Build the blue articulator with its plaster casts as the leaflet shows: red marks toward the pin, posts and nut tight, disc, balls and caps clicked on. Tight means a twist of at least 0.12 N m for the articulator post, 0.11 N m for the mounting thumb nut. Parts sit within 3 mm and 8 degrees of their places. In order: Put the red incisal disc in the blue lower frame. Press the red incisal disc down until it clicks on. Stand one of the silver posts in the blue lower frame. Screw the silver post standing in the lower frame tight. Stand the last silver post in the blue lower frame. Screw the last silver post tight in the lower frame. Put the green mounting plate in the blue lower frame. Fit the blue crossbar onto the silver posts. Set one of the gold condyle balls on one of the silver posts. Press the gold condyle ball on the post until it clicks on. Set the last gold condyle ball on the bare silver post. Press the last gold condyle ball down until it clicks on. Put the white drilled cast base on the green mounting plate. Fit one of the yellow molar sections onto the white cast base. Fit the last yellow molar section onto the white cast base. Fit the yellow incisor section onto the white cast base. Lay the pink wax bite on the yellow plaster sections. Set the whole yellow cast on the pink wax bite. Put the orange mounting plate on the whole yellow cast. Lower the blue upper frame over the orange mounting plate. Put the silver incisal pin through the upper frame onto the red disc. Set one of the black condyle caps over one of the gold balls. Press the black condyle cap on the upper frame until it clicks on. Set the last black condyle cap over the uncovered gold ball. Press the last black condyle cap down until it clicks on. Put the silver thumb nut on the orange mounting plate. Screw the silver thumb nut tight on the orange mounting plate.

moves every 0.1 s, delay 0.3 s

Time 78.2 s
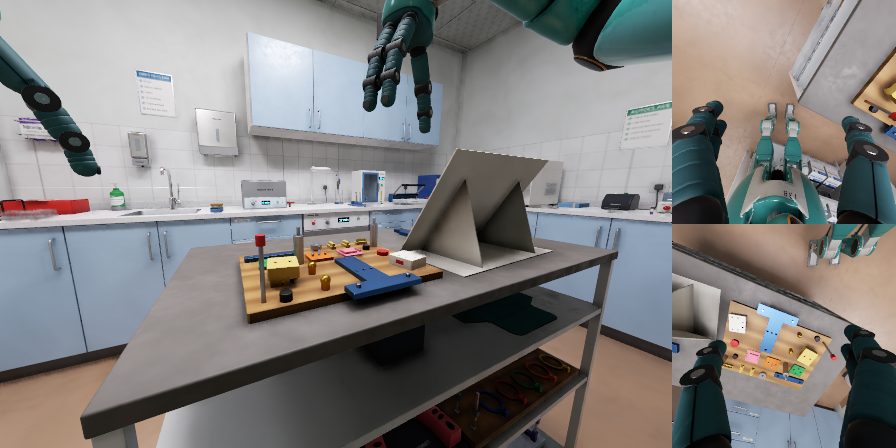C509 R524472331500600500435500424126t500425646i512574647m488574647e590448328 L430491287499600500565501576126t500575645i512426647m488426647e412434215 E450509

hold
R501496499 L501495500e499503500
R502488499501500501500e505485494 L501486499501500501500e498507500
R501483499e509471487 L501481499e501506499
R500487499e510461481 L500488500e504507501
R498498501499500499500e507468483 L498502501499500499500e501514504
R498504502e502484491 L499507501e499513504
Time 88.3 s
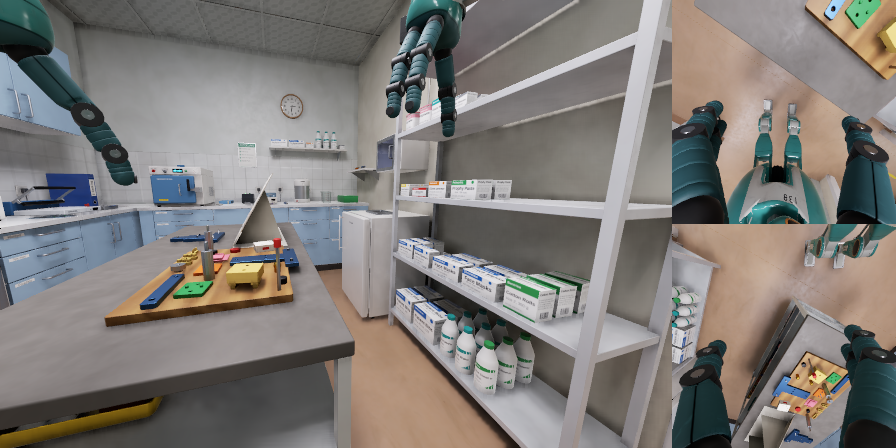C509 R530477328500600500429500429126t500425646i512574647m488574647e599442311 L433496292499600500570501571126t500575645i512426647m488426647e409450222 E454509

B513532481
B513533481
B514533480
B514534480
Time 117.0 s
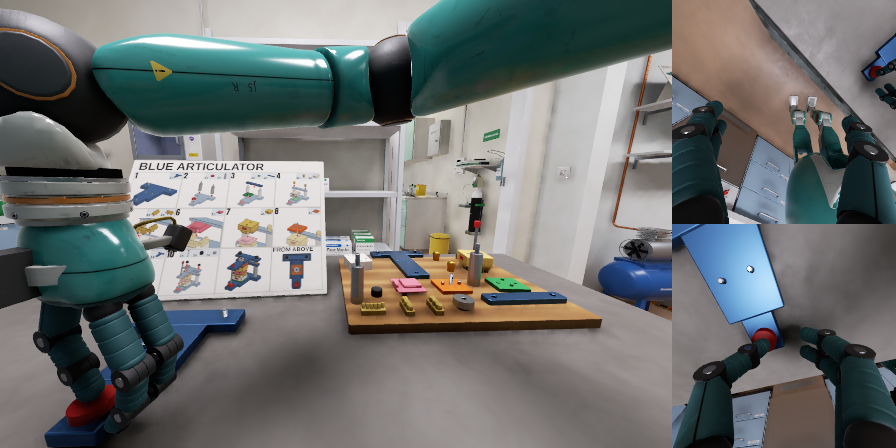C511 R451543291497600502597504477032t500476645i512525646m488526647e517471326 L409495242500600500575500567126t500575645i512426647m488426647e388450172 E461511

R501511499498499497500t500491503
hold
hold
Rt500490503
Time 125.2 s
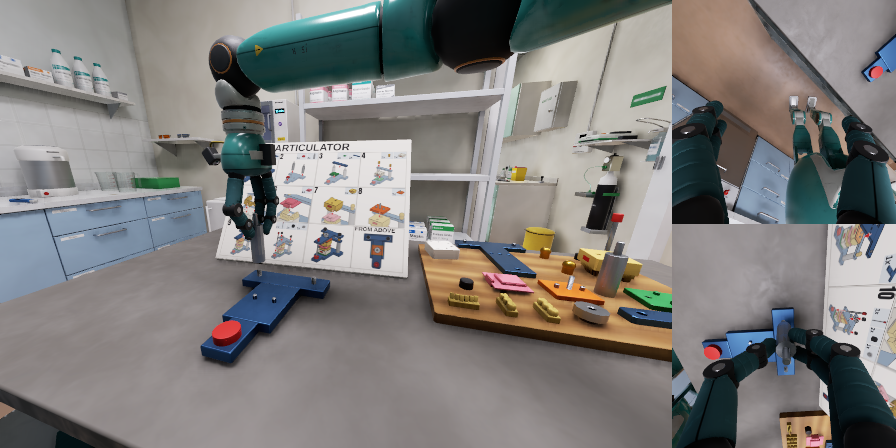C514 R466523341501600502527497596012t500484645i512513647m488514646e535464312 L419491269500600500591500541126t500575645i512426647m488426647e379446207 E476514

hold
R500500500
hold
hold
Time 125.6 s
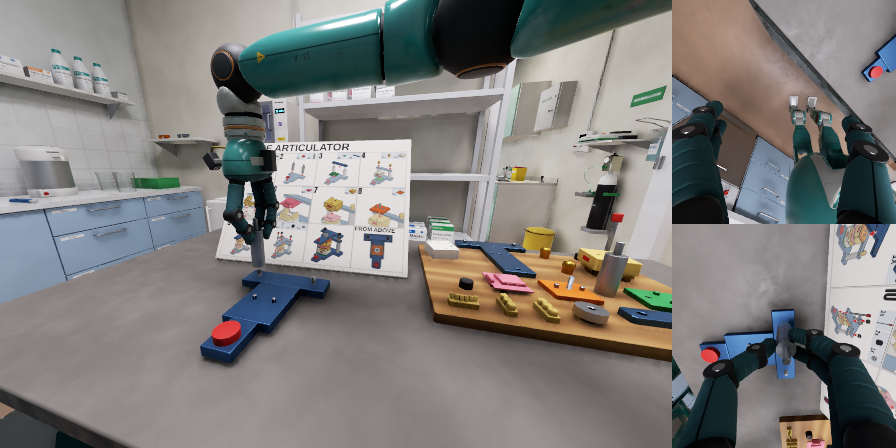C514 R466525341500600502527498596012t500484645i512513647m488514646e536465312 L419491269500600500591500541126t500575645i512426647m488426647e379446207 E476514

R500501500
R500503499501500500500
R500505498
R500504499501500500500
R500503500
R500504500
R500505500
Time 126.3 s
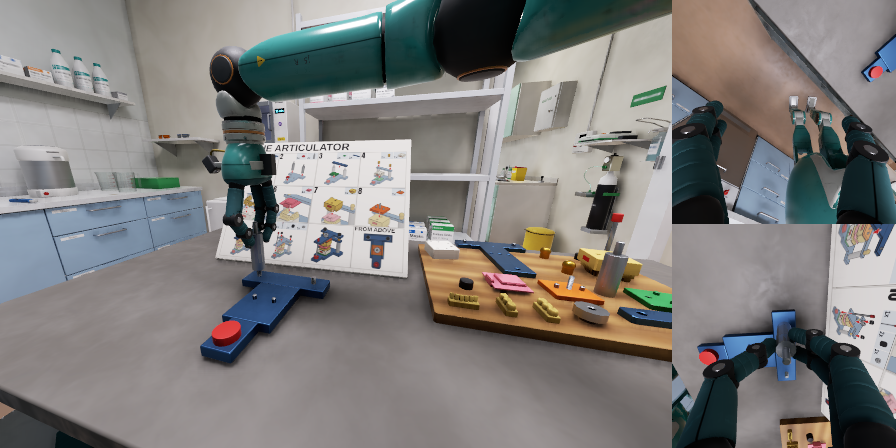C514 R466527341500600504527497596012t500484645i512513647m488514646e536465313 L419491269500600500591500541126t500575645i512426647m488426647e379446207 E476514

R500504500
R500504500
R500503500
R500502500
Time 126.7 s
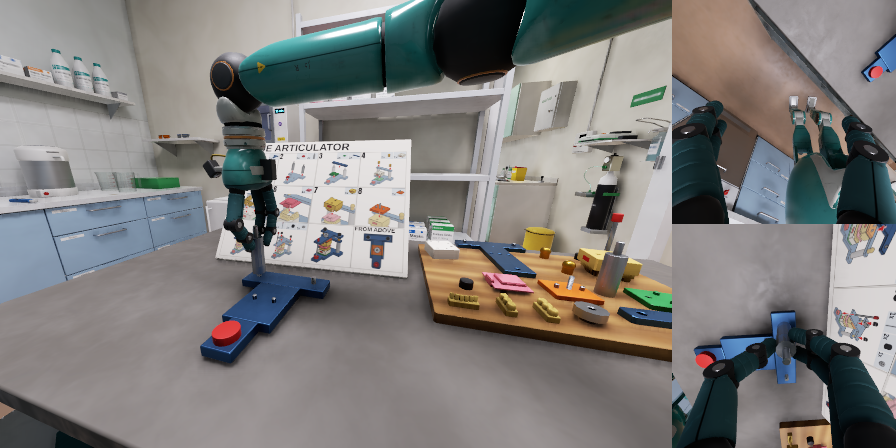C514 R466528341500600504527496596012t500484645i512513647m488514646e536466313 L419491269500600500591500541126t500575645i512426647m488426647e379446207 E476514

hold
hold
R500501500500523501500
R500501500500546501500
R500501499499553502500
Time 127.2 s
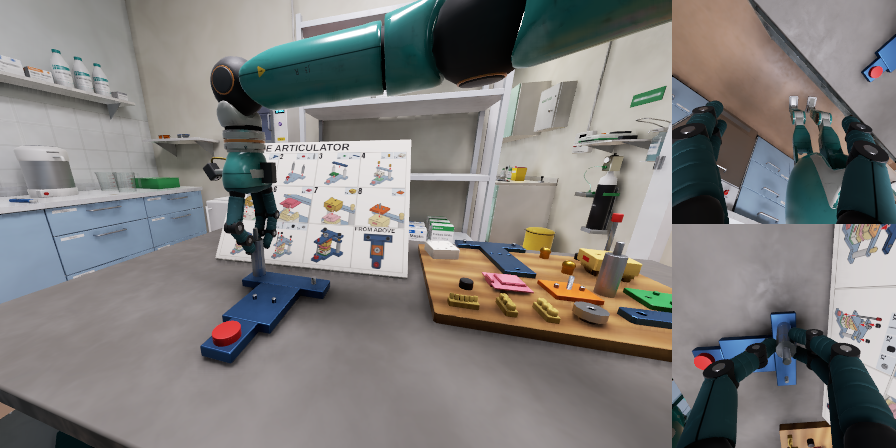C514 R466529341500600504527496596012t500484645i512513647m488514646e536467313 L419491269500600500591500541126t500575645i512426647m488426647e379446207 E476514

R501501499499553502500
R501501499500553502500
R501501498500554501500
R501501498499554502500
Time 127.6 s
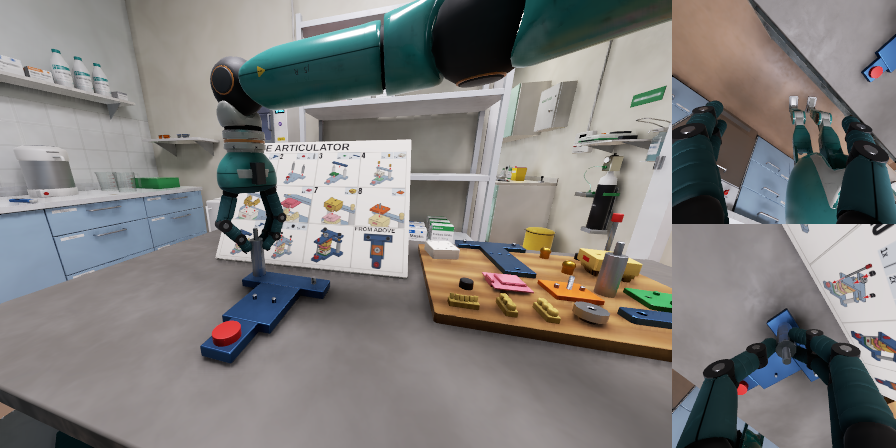C514 R466529341500600504579498561012t500485645i512513647m488515646e536467313 L419491269500600500591500541126t500575645i512426647m488426647e379446207 E476514

R500501498499553502500
R500501498499553502500e499496500
R500501497499554502500
R500501497500554502500
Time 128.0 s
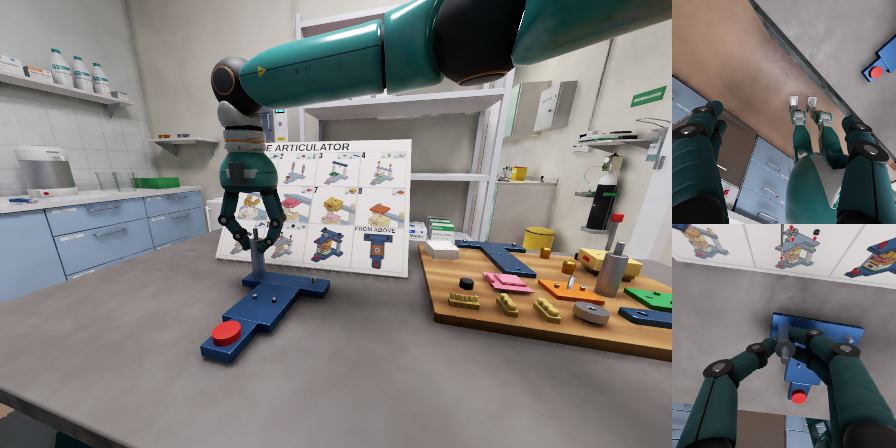C514 R466529342500600504599501484012t500484645i512513646m488514646e536466313 L419491269500600500591500541126t500575645i512426647m488426647e379446207 E476514

R499501497500553502500
R499501497499553502500
R499501497499553502500
R499501498499553502500
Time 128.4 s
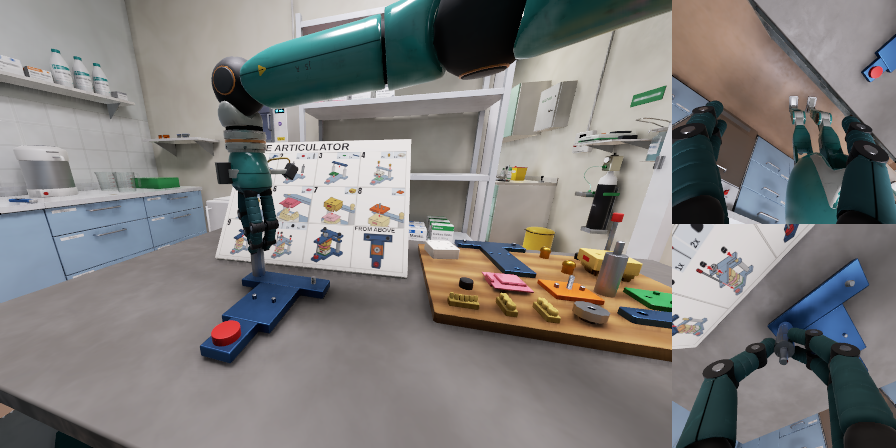C514 R466529342500600505556504417012t500484645i512512646m488514646e536465313 L419491269500600500591500541126t500575645i512426647m488426647e379446207 E476514

R499501498499554502500m500494498
R498500498500554502500
R498500498500553502500
R498501498500553502500
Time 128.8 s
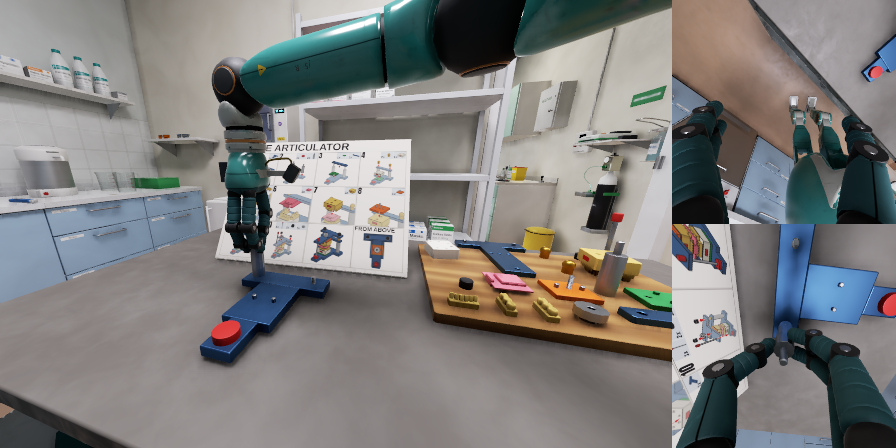C514 R466529341500600504478504402012t500483645i512512646m488513646e536464313 L419491269500600500591500541126t500575645i512426647m488426647e379446207 E476514

R498500498499554502500
R498500499499554502500
R498501499500549502500
R499500499500530502500
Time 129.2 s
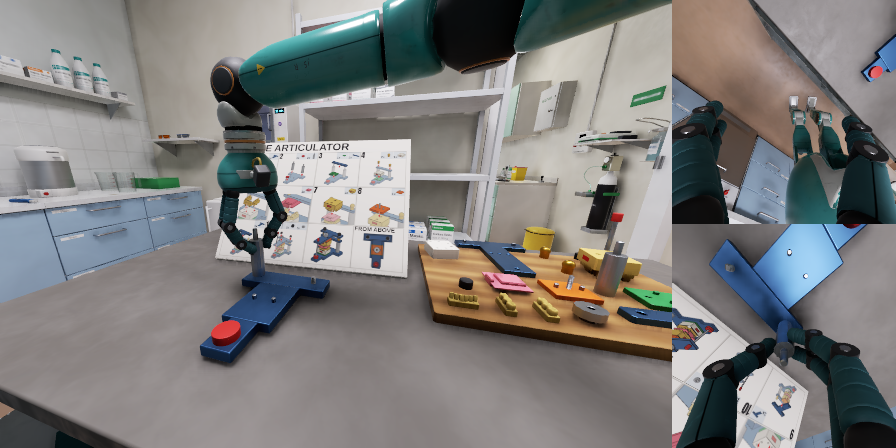C514 R466529341501600504414503449012t500483645i512512646m488514646e536463312 L419491269500600500591500541126t500575645i512426647m488426647e379446207 E476514

R499500499500511501500
hold
hold
R499501500500499500500t500509497i500495499m500495499
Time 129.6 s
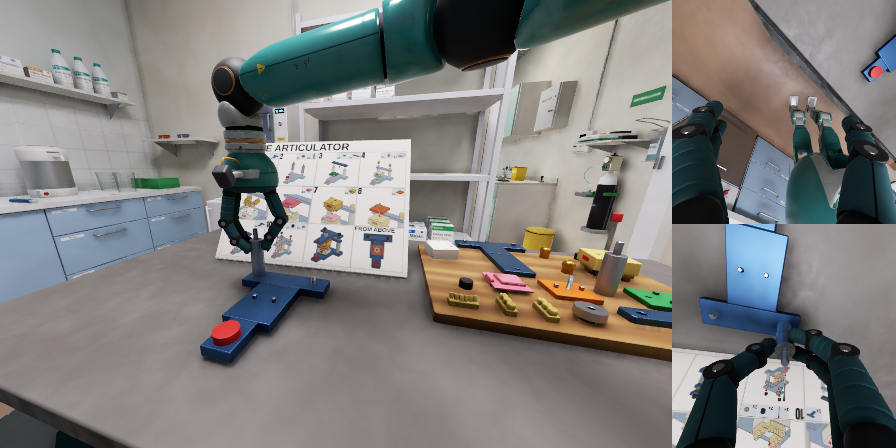C514 R466529341500600504400500504012t500484645i512512646m488514646e536463312 L419491269500600500591500541126t500575645i512426647m488426647e379446207 E476514

R500501501500498500500t500503499i500498500m500498500
R500501501500497500500t500499500i500501500m500501500
R500501501500494500500t500498500i500502500m500502500
R500501501500479500500t500497500i500503500m500503500
R500500501500462499500t500496500i500504500m500504500
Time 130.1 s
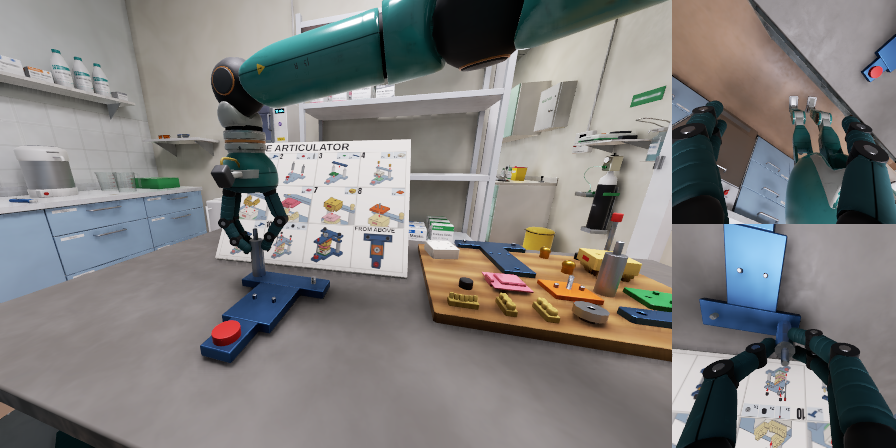C514 R466529341501600504400501504013t500483645i512512647m488514647e535463312 L419491269500600500591500541126t500575645i512426647m488426647e379446207 E476514

R500500501501453498500t500495500i500507500m500505500
R500500500501450498500t500498500
R500500499500449498500
R500500500500449498500
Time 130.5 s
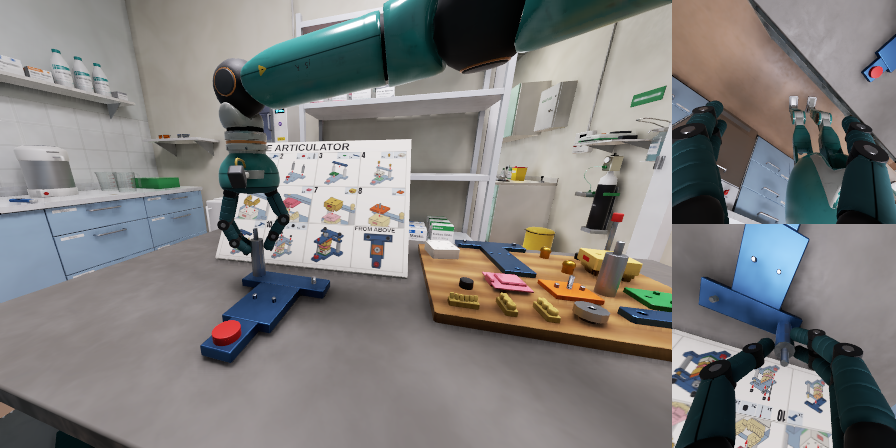C514 R466530342500600503404501472019t500480646i512515647m488517647e536463312 L419491269500600500591500541126t500575645i512426647m488426647e379446207 E476514

R500500500500449498500
R500500500500449498500
R500500500500449499500
R500501500500449499500
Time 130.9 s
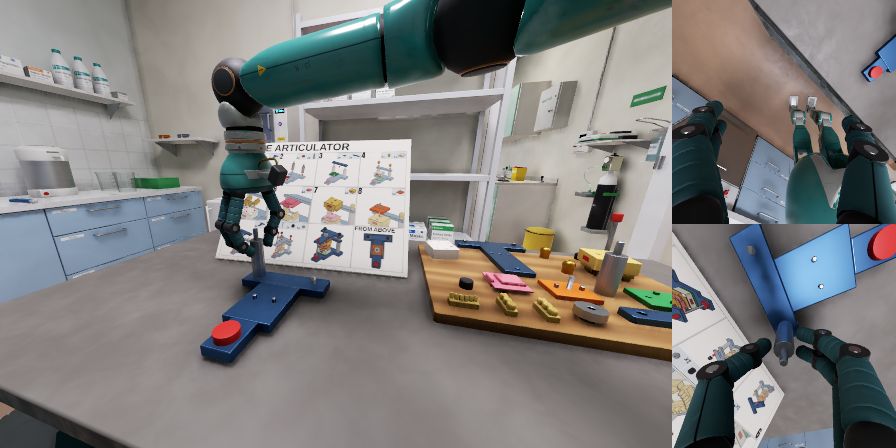C514 R466530342501600504451504413026t500477646i512521647m488521647e536464313 L419491269500600500591500541126t500575645i512426647m488426647e379446207 E476514

R500500500500449498500
R499500500500449498500
R499500500500449498500
R500500500500449498500
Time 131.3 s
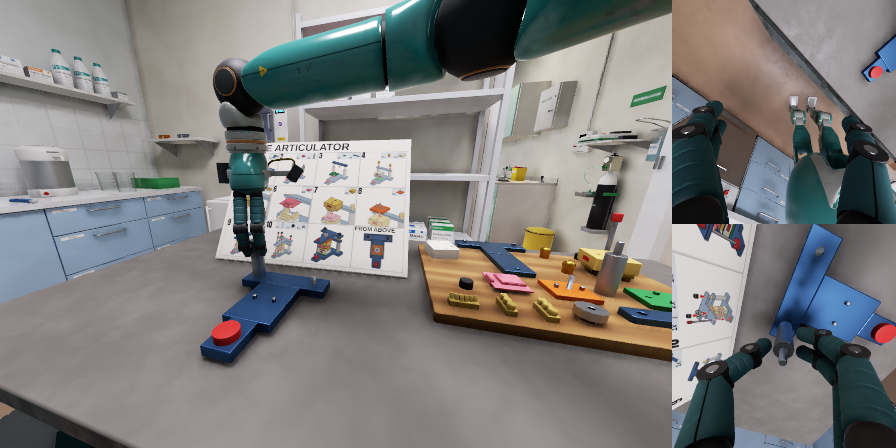C514 R467530342500600504526504404026t500477646i512521647m488521647e536465313 L419491269500600500591500541126t500575645i512426647m488426647e379446207 E476514

R500500500500449499500
R500500500501449499500
R500500500501449498500
R500500500500449498500
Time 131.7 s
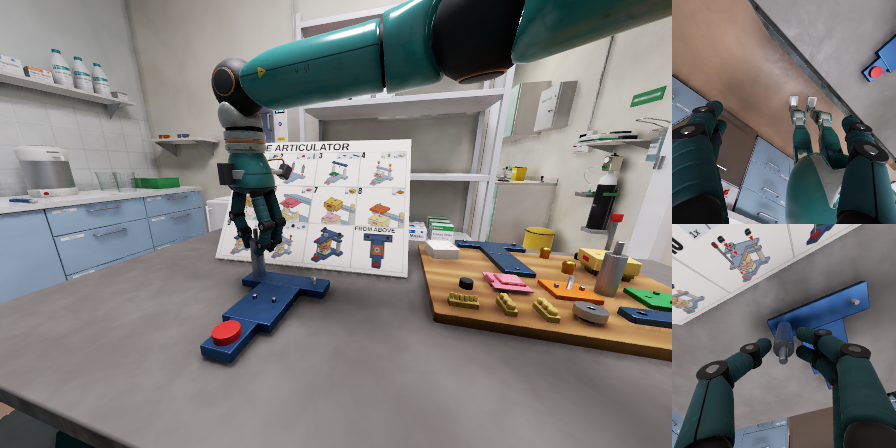C514 R466530341501600503587501450026t500477646i512521647m488521647e536466313 L419491269500600500591500541126t500575645i512426647m488426647e379446207 E476514

R500501500500449498500
R500501500500449498500
R500500500500449498500
R500500500500449499500
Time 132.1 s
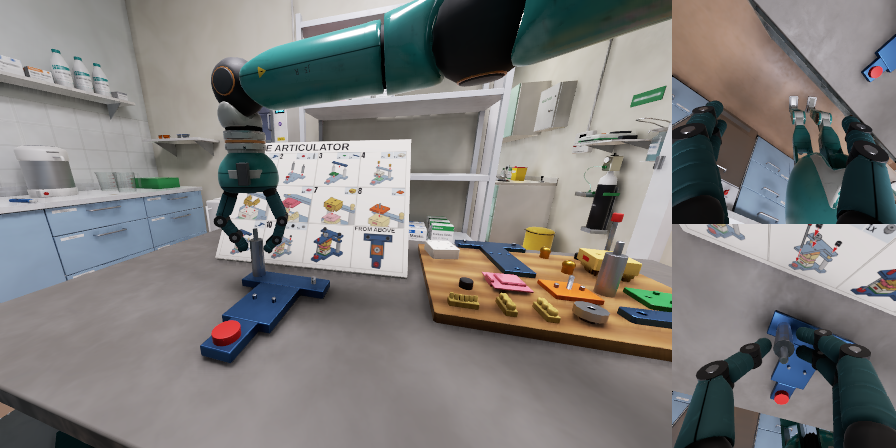C514 R466530341500600504597499526026t500477646i512521647m488521647e536466313 L419491269500600500591500541126t500575645i512426647m488426647e379446207 E476514

R500500500500449499500
R500500500500450498500
R500500500500450498500
R500500500500449498500
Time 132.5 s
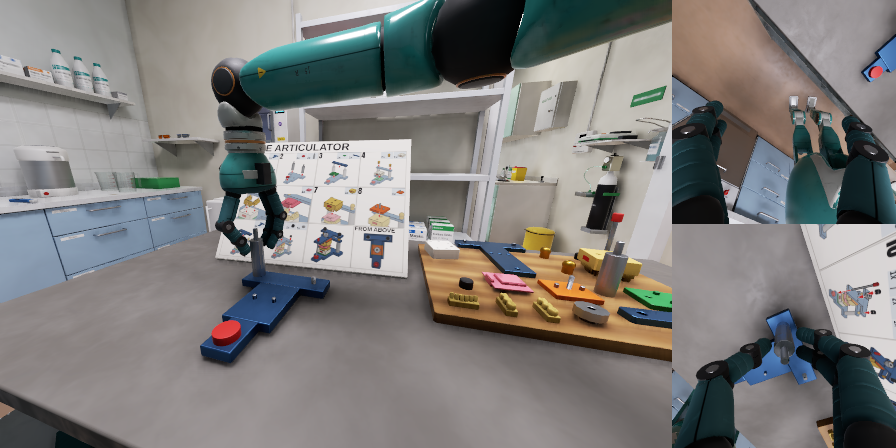C514 R466530341500600504550497586026t500477646i512521647m488521647e536467313 L419491269500600500591500541126t500575645i512426647m488426647e379446207 E476514

R500500500500449498500
R500500500500449499500
R500500500500449499500
R500500500501452498500
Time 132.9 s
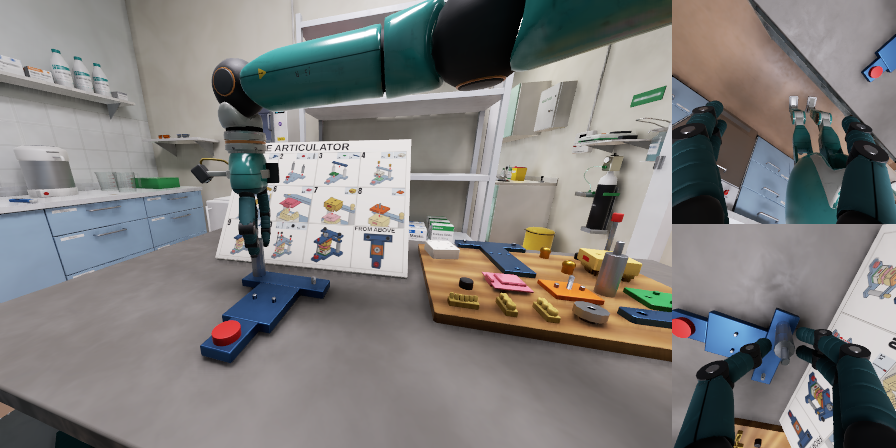C514 R466530342501600504475497597026t500477646i512521647m488521647e536467313 L419491269500600500591500541126t500575645i512426647m488426647e379446207 E476514

R500500500501470499500
hold
hold
hold
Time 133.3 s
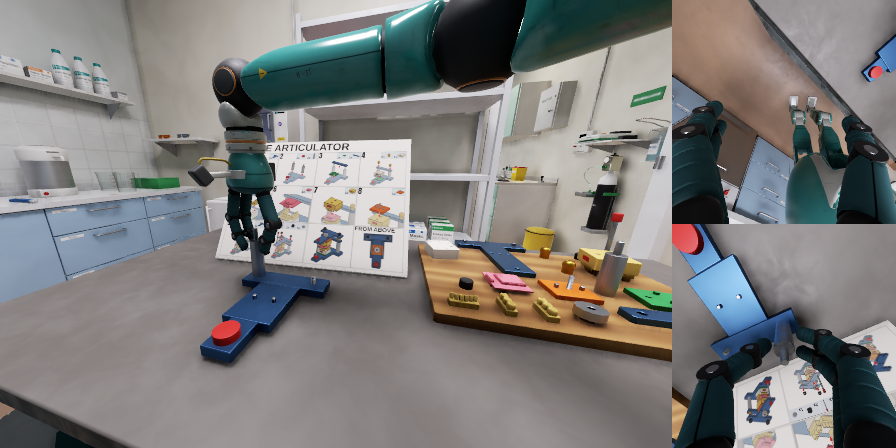C514 R466530342500600504415498553026t500477646i512521647m488521647e536468313 L419491269500600500591500541126t500575645i512426647m488426647e379446207 E476514

Rt500505500i500495500m500495500
R500500500500502500500
R500500500500504500500t500505500i500495500m500495500
R500500500500509500500t500501500i500495500m500494500
R500500500499526501500i500495500m500495500
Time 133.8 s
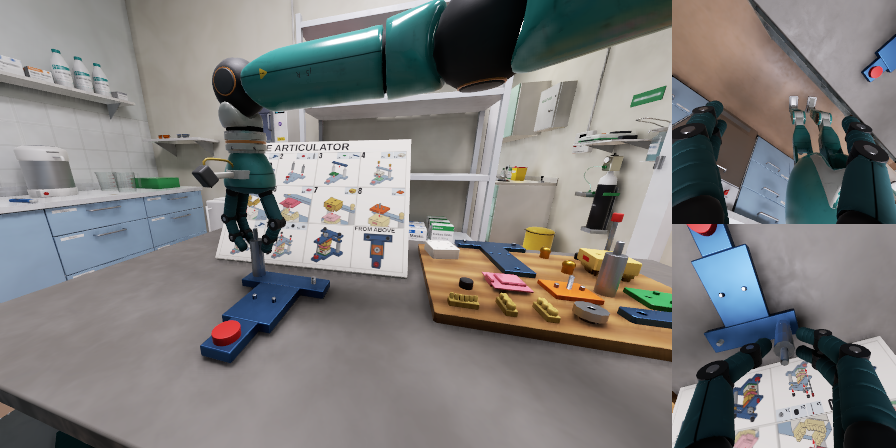C514 R466530342500600504411498545024t500479646i512520647m488520647e537468313 L419491269500600500591500541126t500575645i512426647m488426647e379446207 E476514

R499500500499545502500t500504498i500498499m500498499
R500500500500553502500t500511496i500495497m500495497
R500500500500554501500t500516494i500492496m500491496e499495500
R500500501500554502500t500515494m500490496
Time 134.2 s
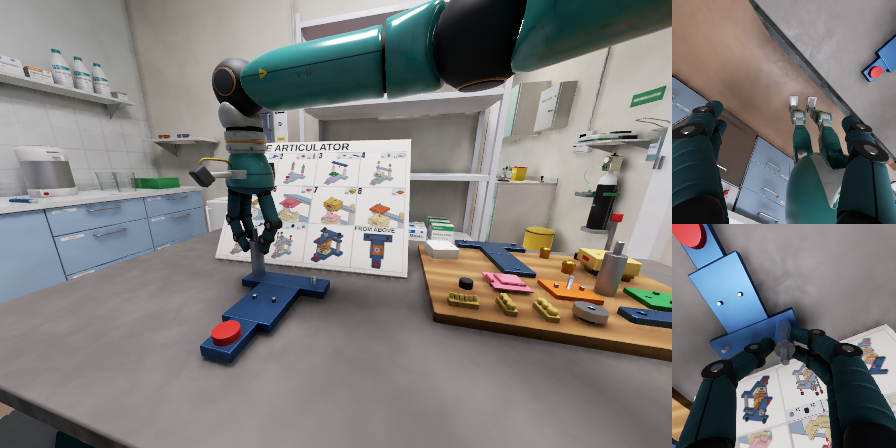C514 R466530342500600504422498563016t500481646i512514647m488514647e536468313 L419491269500600500591500541126t500575645i512426647m488426647e379446207 E476514

R500499501500555502500t500515494i500491497m500489496
R500499501500555502500
R500499501500555502500m500490496
R500499501500554502500
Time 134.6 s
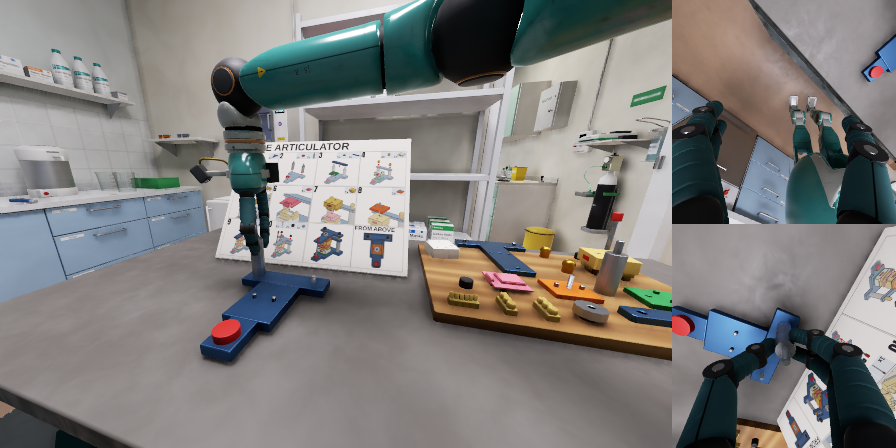C514 R466530341500600504493496600012t500484645i512513646m488513646e536466313 L419491269500600500591500541126t500575645i512426647m488426647e379446207 E476514

R501499501500554502500
R501499501500555502500
R501499501500555502500
R501499501500554502500
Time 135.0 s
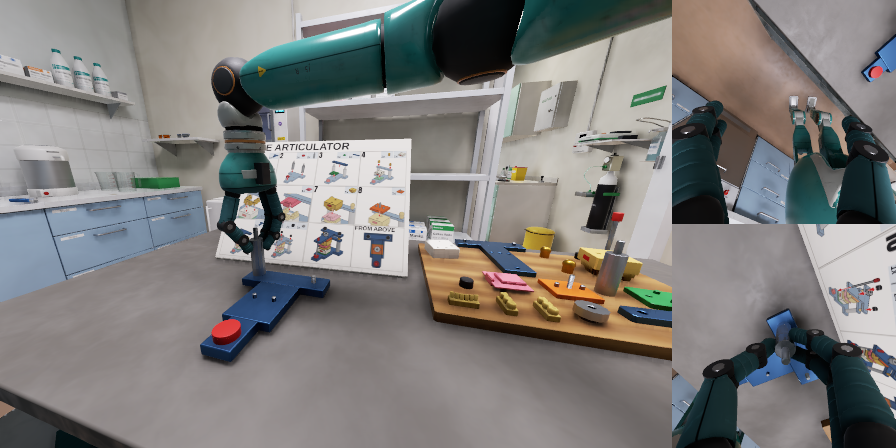C514 R466530341500600504569497572012t500484645i512513646m488513646e536466313 L419491269500600500591500541126t500575645i512426647m488426647e379446207 E476514

R501499500500554502500
R501499500500555502500
R501499500500555502500
R501499500499555502500
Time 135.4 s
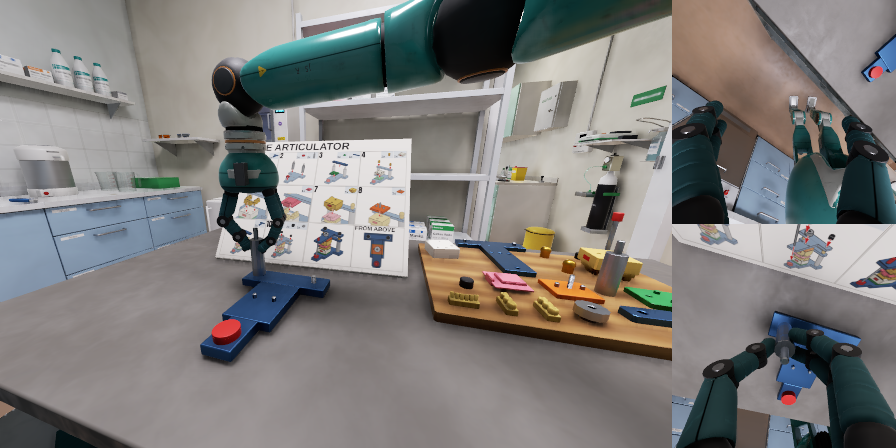C514 R466530342500600504600500498012t500484645i512513646m488513646e536466313 L419491269500600500591500541126t500575645i512426647m488426647e379446207 E476514

R501499500499554502500
R501499500500554501500
R500499500500555501500
R500499499500555502500
